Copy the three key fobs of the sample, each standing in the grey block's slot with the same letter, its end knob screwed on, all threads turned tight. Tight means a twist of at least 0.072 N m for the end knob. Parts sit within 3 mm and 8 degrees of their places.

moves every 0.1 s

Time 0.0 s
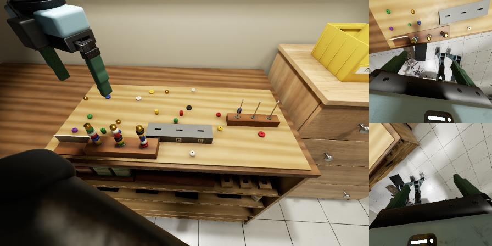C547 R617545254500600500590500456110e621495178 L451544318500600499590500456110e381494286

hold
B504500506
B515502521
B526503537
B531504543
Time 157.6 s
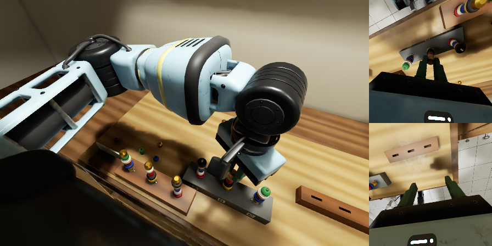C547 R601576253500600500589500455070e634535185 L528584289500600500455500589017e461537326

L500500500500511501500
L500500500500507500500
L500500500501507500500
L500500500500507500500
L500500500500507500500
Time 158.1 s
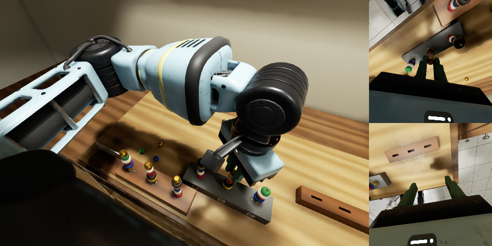C547 R601576253500600500589500455070e634535185 L528584289500600500468500595017e461537326

L500500500500497500500
hold
hold
hold
hold
L500500500500506500500
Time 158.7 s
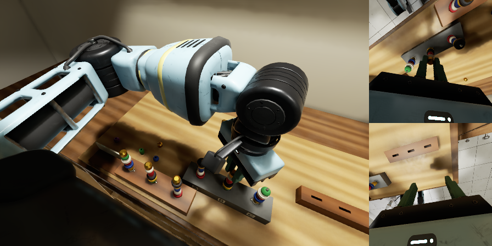C547 R601576253500600500589500455070e634535185 L528584289500600500465500594017e461537326

L500500500500511500500
L500500500500512500500
L500500500500512500500
L500500500500510500500
L500500500500506500500
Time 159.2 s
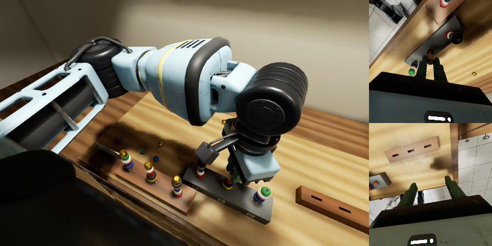C547 R601576253500600500589500455070e634535185 L528584289500600500483500599017e461538326

hold
hold
L500500500500501500517
hold
hold
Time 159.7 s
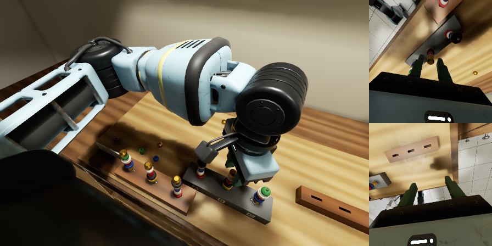C547 R601576253500600500589500455070e634535185 L528584289500600500486500599034e461538326

hold
L500498500
L500491500
L500483500500499500500
L498480501500494500500
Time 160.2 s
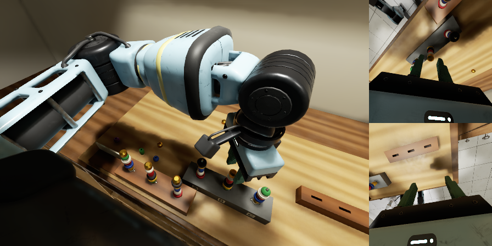C547 R601576253500600500589500455070e634535185 L528579289500600500485500599034e461536326

L495482503500487500500
L490489508500471500500e488487502
L486497512500456500500
L483501514500448500500
L482504513500447500500
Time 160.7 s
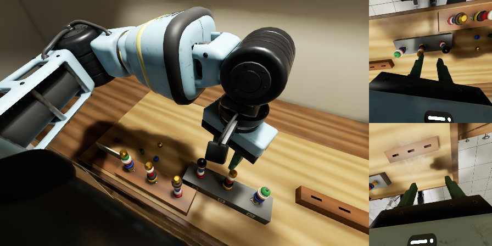C547 R601576253500600500589500455070e635535185 L523576294500600500431500573034e454532327

L483505514500447500500
L483506514500447500500e477498503
L483506514500447500500e478498502
L483506513500447499500e478498501
L483507513500447499500e477501501
